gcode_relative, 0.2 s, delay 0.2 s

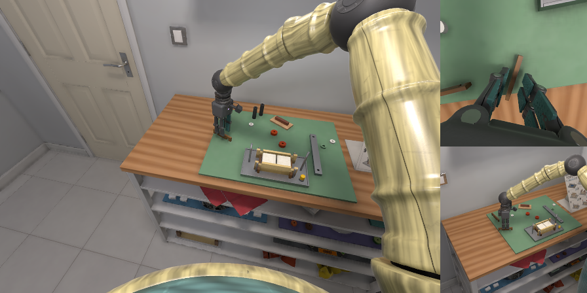R 842 26 62, 0 0 -100, -81 59 0, 30. Base. Camera 132 4 641, 71 3 -70, 5 -100 0

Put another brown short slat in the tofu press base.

G91 G1 X0.3 Y0.0 Z-3.5 A0.0 B0.0 C0.0 S29.7
